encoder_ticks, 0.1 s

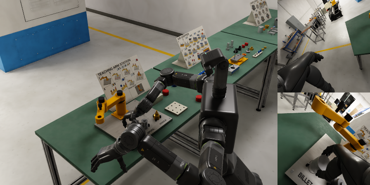R joints 80 32 -93 109 -138 90 -81, 490 -114 100, 0 0 -100, 94 -34 0, 48, tips 15 16 124, 24 79 125, 6 80 125, -10 43 56, -22 42 51. L joints 4 99 25 100 96 -80 14, 402 478 382, 0 0 -100, -100 1 0, 96, tips 15 12 123, 21 -106 124, 4 -106 125, -13 -107 122, -28 -104 102. Torso joints 322. Base. Camera 83 1227 1234, 21 -82 -53, -97 -23 -3
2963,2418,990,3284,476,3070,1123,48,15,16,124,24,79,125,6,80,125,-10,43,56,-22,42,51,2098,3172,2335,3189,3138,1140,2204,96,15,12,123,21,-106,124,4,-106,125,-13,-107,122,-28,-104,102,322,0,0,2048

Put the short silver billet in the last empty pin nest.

2959,2413,988,3279,472,3071,1130,34,17,45,117,22,64,123,6,65,121,-10,43,56,-21,42,51,2098,3172,2335,3189,3137,1140,2204,96,15,12,123,21,-106,124,4,-106,125,-13,-107,122,-28,-104,102,322,0,0,2048
